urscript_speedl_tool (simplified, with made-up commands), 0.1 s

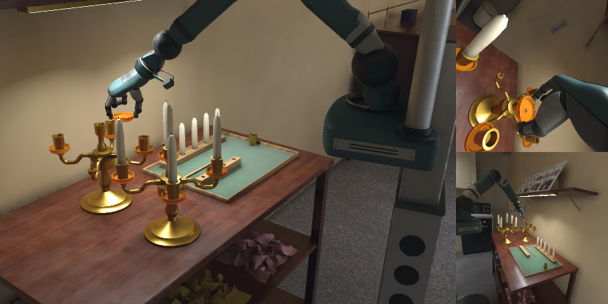R -283 451 1290, -12 94 30, -95 -3 -30, 33, tips 15 15 124, 15 80 125, 7 44 63. Base. Camera 1503, 1 40 92, 100 -2 0

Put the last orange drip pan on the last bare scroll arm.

speedl(in_tool([0.137, 0.229, -0.026, -0.12, 0.02, -0.26]), a=5)
rq_move(207)
set_thumb([0.000, 0.000, 0.000])
set_index([0.000, 0.000, 0.000])
set_middle([0.000, 0.000, 0.000])
set_base([0.000, 0.000, 0.00])
